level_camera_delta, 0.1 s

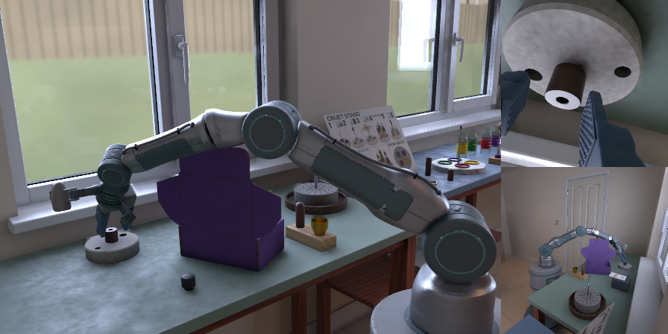R -400 443 1157, -36 80 48, -80 -1 -60, 50. Base. Camera 516, -1 24 97, 100 3 0

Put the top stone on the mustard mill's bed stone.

R497511509500500500500 B500500500
